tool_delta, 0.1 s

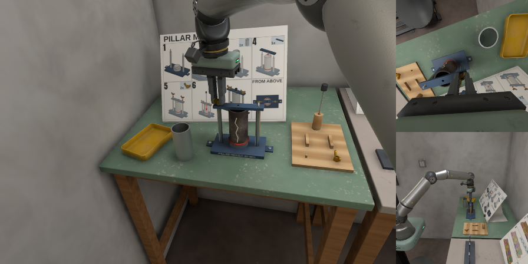R 20 303 582, 0 100 0, -87 0 48, 12. Camera 460, -6 57 82, 99 11 0

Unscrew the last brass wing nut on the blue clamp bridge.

R499500500500500441488
